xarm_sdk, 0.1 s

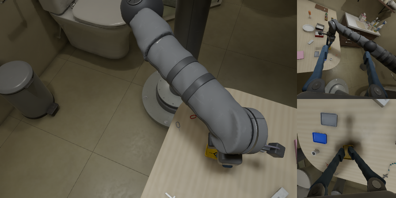R 664 -67 37, -13 18 -97, 96 -22 -17, 12. L 432 39 404, 50 -71 -50, -68 -67 28, 124. Camera 834 -275 662, -50 3 -86, 12 99 -3
right.set_servo_cartesian([664.3, -67.2, 36.7, -170.0, -8.4, 75.3])
right.set_gripper_position(82)
left.set_servo_cartesian([431.9, 38.9, 404.4, 150.7, -55.3, -20.8])
left.set_gripper_position(850)

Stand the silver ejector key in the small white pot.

right.set_servo_cartesian([660.0, -72.2, 45.8, -170.5, -8.0, 76.4])
right.set_gripper_position(137)
